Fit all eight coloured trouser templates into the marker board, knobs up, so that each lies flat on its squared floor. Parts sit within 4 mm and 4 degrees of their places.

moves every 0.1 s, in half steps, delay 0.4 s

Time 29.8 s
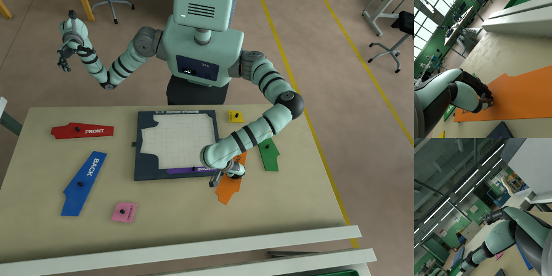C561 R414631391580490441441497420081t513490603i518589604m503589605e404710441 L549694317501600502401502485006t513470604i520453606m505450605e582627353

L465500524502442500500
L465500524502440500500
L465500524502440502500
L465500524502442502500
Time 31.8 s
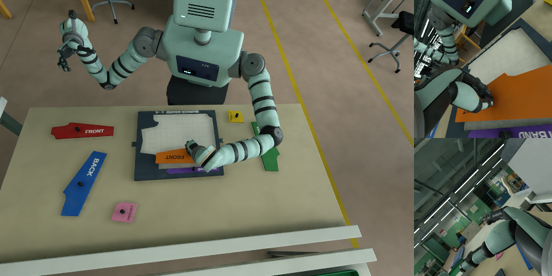C561 R414631391580490441441496419081t513490603i518589604m503589605e404711441 L511704341493600501552505415006t513470605i520453606m505450605e587672351

L506512504500498508500
L508524506499496516500
L506520504499496512500
L504514502
L502508502
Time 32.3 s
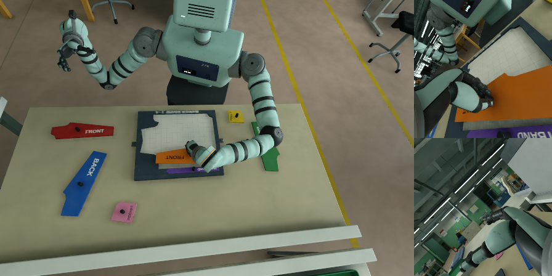C561 R414631391580490441441496419081t513490603i518589604m503589605e404711441 L511704341492600501552505415006t513470605i520453605m505450605e588673351

L502504502
L504500498
L508500492
L508500490
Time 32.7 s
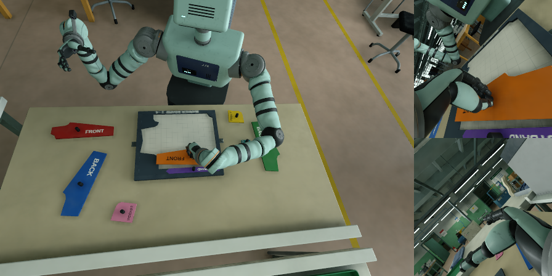C561 R415631391580490441441496419081t513490603i518589604m503589605e404711441 L512709342485599500553508416006t513470605i520453605m505450605e591678354

L508498490
L508498490
L510500492500498500500
L512500497498496500500
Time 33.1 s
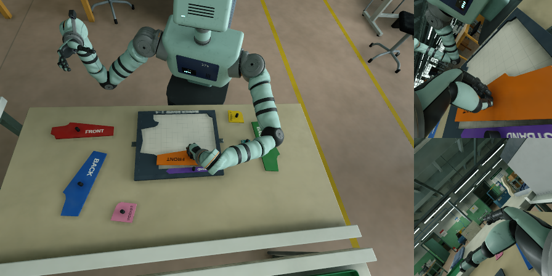C561 R414631391580490441441496419081t513490603i518589604m503589605e404711441 L512710341485599500553508416005t513469605i519453605m505450605e592678354

L512500501498496498500
L508502500496498496500t499493498i499506498m500507497
L504502502494498494500t500495498i499505498m500506497
Lt500499499i500502499m500502499
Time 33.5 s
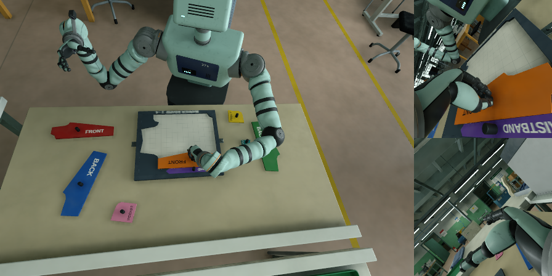C561 R414632391580490441441496419081t513490603i518589604m503589605e404711441 L514710339485599500554508416005t513469604i520452606m505449606e593677354

Lt500501500i500499500m500499500
Lt500501500i500498500
Lt500502500i499498500m500499500
Lt500503500i499498500m500499500
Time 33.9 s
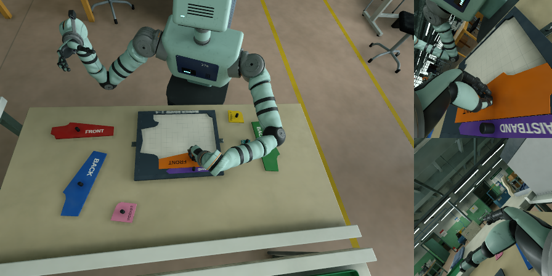C561 R414632391580490441441496419081t513490603i518589604m503589605e404711441 L514710339488599497556504417006t513468604i520452606m505448606e593677354

Lt500507500i500493500m500496499
Lt500508501i500490500m501493499
Lt500507500i500493499
Li500497499m501498499
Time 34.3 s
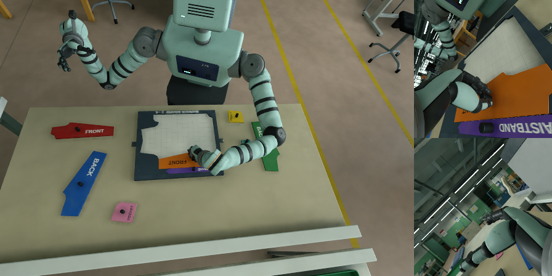C561 R414631391580490441441496419081t513490603i518589604m503589605e404711441 L514710339488599497556504417010t512470604i520450606m504445606e593677354

Li500501500m500503500
hold
hold
R502466502 L502464502
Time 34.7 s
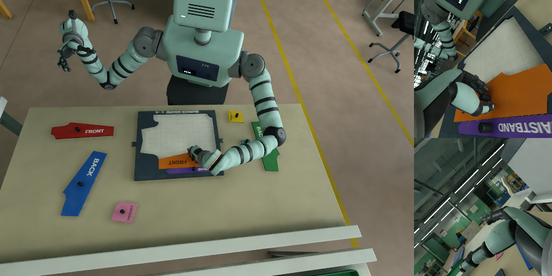C561 R414631391580490441441496419081t513490603i518589604m503589605e404711441 L515711339488599497556504417025t512477605i519441605m505439605e593677354

R502434502 L502432502
R502416502e451426474 L502424502
R502410502e453418472 L502432502
R504418502e461424480 L502458502
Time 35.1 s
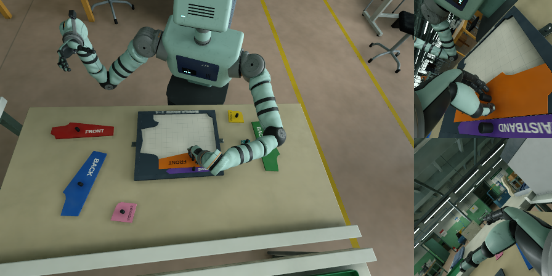C561 R414631391580490441441497419081t513490603i518589604m503589605e401708440 L515710339488599497556504417024t512479604i519442606m505442605e593676354

R504434502
R502462502 L502496500
R502486504
hold
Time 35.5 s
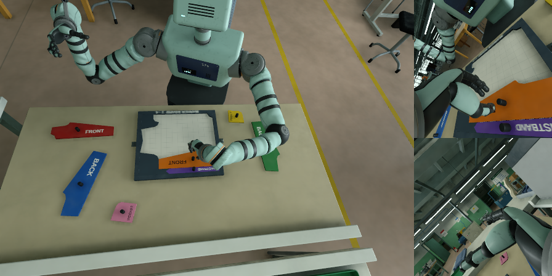C561 R414613391581490442441497419081t513490603i518589604m503589605e391690436 L515695339488599496556504417023t512479604i519442606m505442605e593669352

hold
hold
hold
R504496502
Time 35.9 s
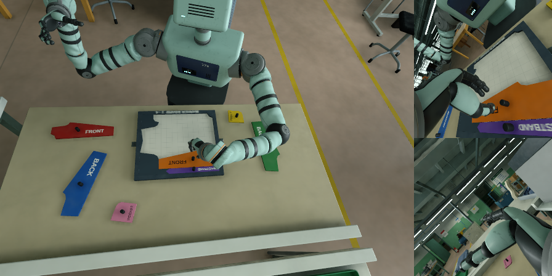C561 R414606391580490441441497419081t513490603i518589604m503589605e389686435 L515694339488599497556504417023t512479604i519442606m505442605e593669352

R506494502
hold
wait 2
B500499503
B499495515
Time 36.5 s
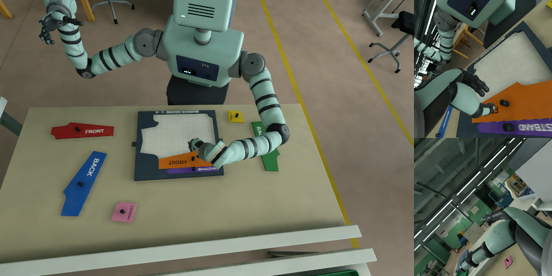C561 R415606391580490441441496419081t513490603i518589604m503589605e389686435 L515694339488599497556504417023t512479604i519442606m505442605e593669352

B497490532
B496485547
B496482558
B496480563
